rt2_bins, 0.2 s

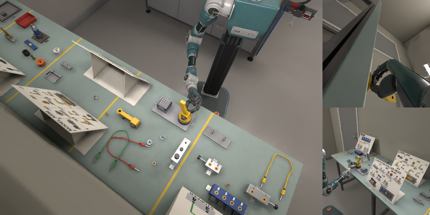R 525 -138 75, 96 -28 1, 27 92 27, 10, tips 15 30 124, 24 54 124, 6 57 125, -10 43 56, -22 42 51. Base. Camera 1037 -130 1076, -43 -14 -89, -33 94 0

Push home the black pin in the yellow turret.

0 128 128 128 128 128 128 223 128 126 128 128 129 128 128 130 128 128 128 128 128 128 128 128 128 128
